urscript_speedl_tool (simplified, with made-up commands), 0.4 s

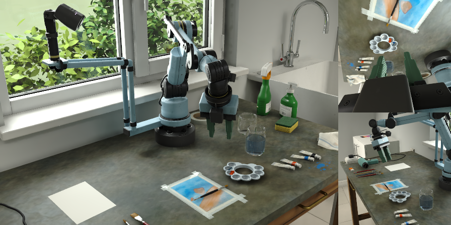R 137 443 974, 11 93 35, -95 0 31, 39. Camera 637, -1 36 93, 100 2 0

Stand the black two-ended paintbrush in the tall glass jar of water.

speedl(in_tool([0.090, 0.039, 0.070, 0.27, -0.26, 0.58]), a=5)
rq_move(150)
